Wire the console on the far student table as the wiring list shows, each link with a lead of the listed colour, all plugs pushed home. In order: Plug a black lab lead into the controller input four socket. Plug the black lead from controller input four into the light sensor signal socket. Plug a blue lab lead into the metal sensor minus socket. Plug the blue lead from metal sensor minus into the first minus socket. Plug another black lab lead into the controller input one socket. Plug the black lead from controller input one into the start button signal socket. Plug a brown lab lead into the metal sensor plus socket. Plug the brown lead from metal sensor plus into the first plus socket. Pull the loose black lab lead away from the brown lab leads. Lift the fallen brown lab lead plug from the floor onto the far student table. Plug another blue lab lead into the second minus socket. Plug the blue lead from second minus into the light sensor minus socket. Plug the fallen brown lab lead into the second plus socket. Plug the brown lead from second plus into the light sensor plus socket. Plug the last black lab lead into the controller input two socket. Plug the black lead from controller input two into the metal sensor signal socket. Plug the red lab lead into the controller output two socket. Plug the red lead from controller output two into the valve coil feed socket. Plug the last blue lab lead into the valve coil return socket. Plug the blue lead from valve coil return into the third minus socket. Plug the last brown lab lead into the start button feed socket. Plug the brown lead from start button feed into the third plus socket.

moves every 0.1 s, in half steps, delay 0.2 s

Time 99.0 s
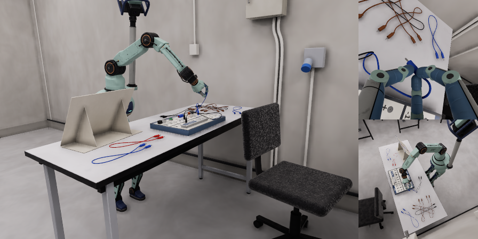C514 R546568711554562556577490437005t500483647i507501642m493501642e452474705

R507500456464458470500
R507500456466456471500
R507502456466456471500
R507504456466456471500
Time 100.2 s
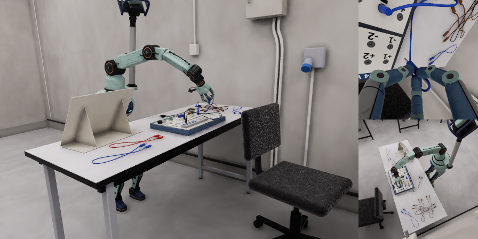C514 R550574684542575551552434554005t500483647i507501642m493501642e456496695

R500532500
hold
hold
R500500500
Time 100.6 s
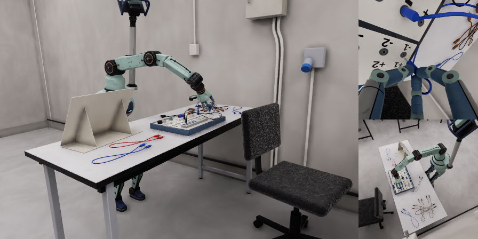C514 R550585682541576551548435559005t500483647i507501642m493501642e457504694

hold
hold
hold
R498504499505500496500
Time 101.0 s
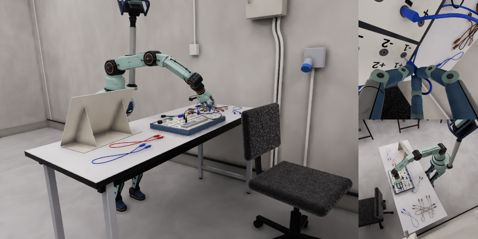C514 R550585683542576550548435559005t500483647i507501642m493501642e457504694

R496508498510500489500
R495510497514500487500
R496508498513500489500
R496508498506500492500
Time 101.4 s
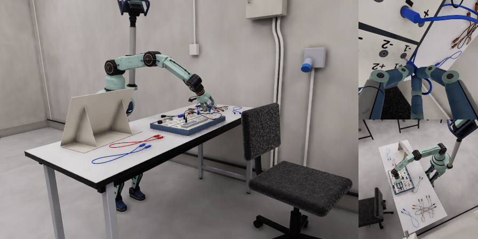C514 R550586682544572553545431556005t500483647i507501642m493501642e456505693

R498506499502500496500
R500506500
R502508501
R502508501
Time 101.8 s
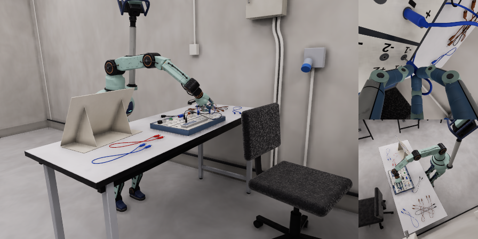C514 R549587682549566557541425552005t500483647i507501642m493501642e455507691

R500506500
hold
hold
hold
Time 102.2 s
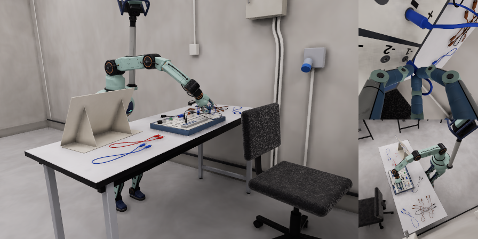C514 R549589682549566557541425552005t500483647i507501642m493501643e455509691

R500506500
R498510499499500502500
R498512499491500509500
R500514500484500514500
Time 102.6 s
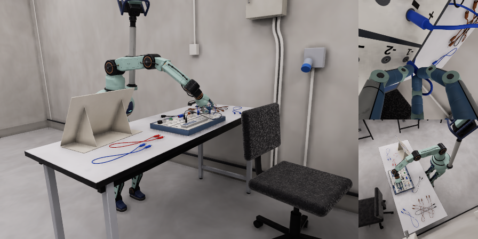C514 R549589682549566557541425552006t500483647i507502643m493502643e455509691

R502514501486500509500
R498518499
R498520499i491495495
R500524500m510494494
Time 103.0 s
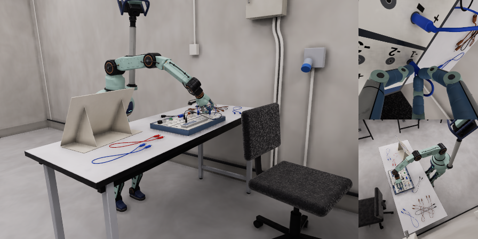C514 R549591682545573551545432558008t500483647i507505643m492505643e456507693

R500524500m510492494
R502520501i491495495m510494494
hold
hold
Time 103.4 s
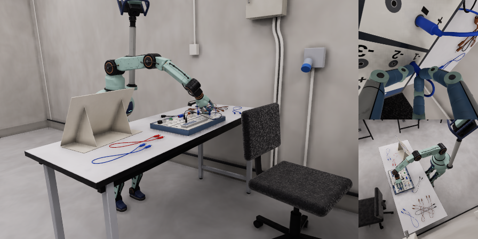C514 R549592681545573551545432558009t500483647i508507643m492506643e456508693

R501510503498500504500i509502504m491502504
R501500503i510502504m489502504
R503496504i512502505m488503505
R502488501i505502502
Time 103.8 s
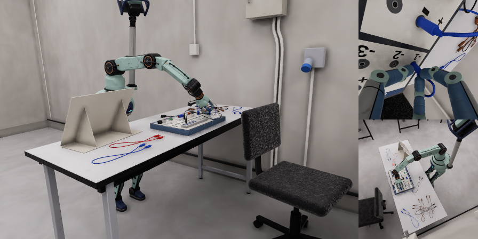C514 R548593681544574551546433558011t500483647i510507645m490507645e456508693

R500490500i499500500m500501500
R499490497m503499499
R497488496
R493482492
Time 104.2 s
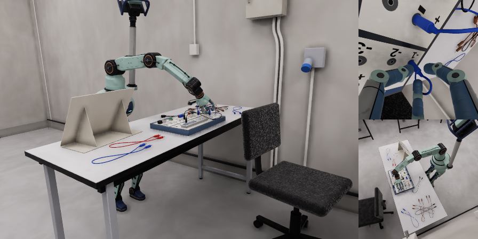C514 R549591682544574551546433558022t500483647i517509648m482510648e456507693

R486470484i499500499
R483456477
R485430485501502507500
R486408504501506516500
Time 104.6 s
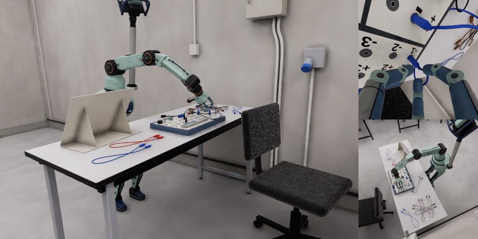C514 R547586679544574551546433558019t500483647i515509647m484509647e455503692

R465418532504512531500
R438442553506516548500
R421468565506516557500
R417488567504516561500
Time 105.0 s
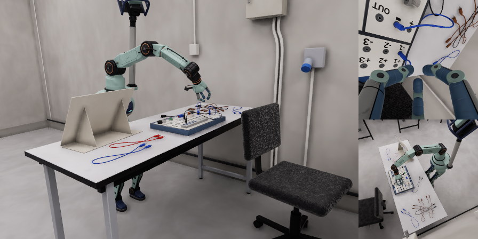C514 R540569682534580550561441553019t500483647i515509646m484508647e452488695

R414498570499516563500
R415498571494516563500
R414498573488514561500
R415500571484512560500
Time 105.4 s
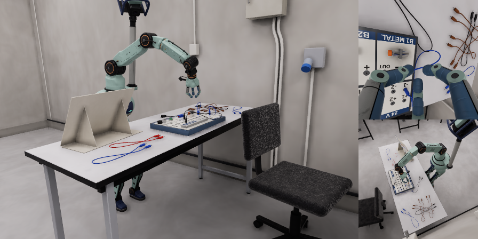C514 R521567697504588548586473542019t500483647i515509646m484509647e451474703

R415500571478510559500
R416502569473508556500
R419510568467506555500
R420520566463504553500
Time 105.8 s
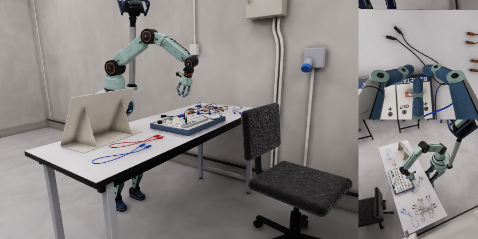C514 R504566710474588540593511535019t500483647i515509646m484509647e451467713

R431542554461500549500
R444564543458498546500
R461584527454500539500
R476592512454500532500
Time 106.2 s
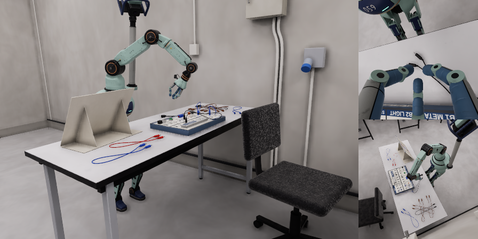C514 R485573724440578516579557521019t500483647i515509646m484509647e456468724

R482584504470500518500
R488566501
R492536498
hold
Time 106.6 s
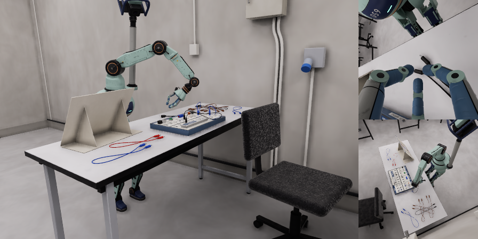C514 R480591726425566497566575503019t500483647i515509646m484509647e466485731

hold
hold
hold
R479528500500498500500
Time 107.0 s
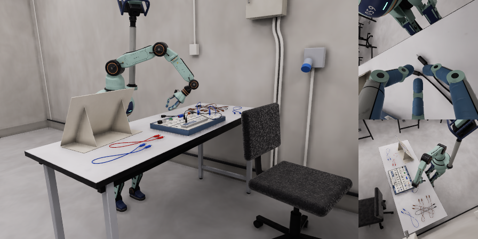C514 R479594726426567497567574503019t500483647i515509646m484509647e467488731

R462552503
R468550501500498500500
R482536500
R494528499
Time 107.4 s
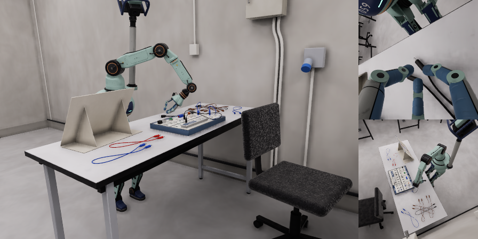C514 R474601726425567496566575504019t500483647i515509646m484509647e468490731

R498520499
R500510500
hold
R500502500
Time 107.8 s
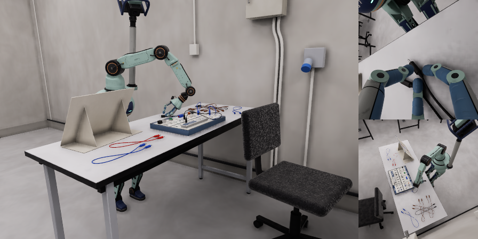C514 R473606726426567496567575504018t500483647i515508646m485507647e469494731

Rm501502500
Ri491496500m510496499
Ri483492491m518492490
hold
